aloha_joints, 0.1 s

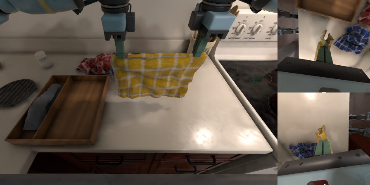R joints 132 35 -89 92 -71 103 -30, 489 -173 1172, -1 0 -100, -100 0 1, 2. L joints 130 17 -86 83 -72 102 -22, 488 56 1169, -1 0 -100, 100 0 -1, 2. Torso joints 459. Base. Head 0 49. Camera 159 2 1372, 66 0 -75, 0 -100 0
[2.260, 0.301, -1.505, 1.452, -1.255, 1.772, -0.380, 0.02, 2.298, 0.608, -1.552, 1.608, -1.237, 1.792, -0.530, 0.02, 0.459, 0.000, 0.000, 0.000, 0.001, 0.849]

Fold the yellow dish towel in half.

[2.260, 0.296, -1.507, 1.449, -1.257, 1.774, -0.379, 0.03, 2.296, 0.614, -1.554, 1.611, -1.241, 1.792, -0.533, 0.03, 0.459, 0.000, 0.004, 0.000, 0.001, 0.850]
